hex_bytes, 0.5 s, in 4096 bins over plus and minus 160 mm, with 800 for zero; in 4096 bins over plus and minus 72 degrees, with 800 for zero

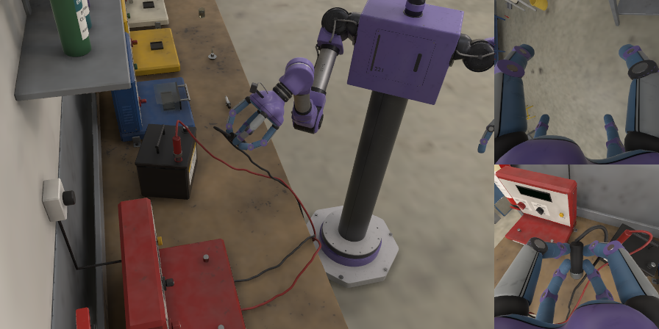R -4 1004 1133, -68 59 -43, -4 56 83, 33, tips 0 -27 177, 24 3 177, 2 26 176, -24 -2 177. L 833 970 1069, -2 81 -59, -95 17 27, 195, tips 0 110 179, 110 0 179, 0 -110 179, -110 0 179. Camera 1355, 2 70 71, 100 -3 0

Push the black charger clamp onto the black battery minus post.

C18B7371A863A2189DE8F800800800800800800800800800800800800800800800800800800000800800800800800800800800800800800800
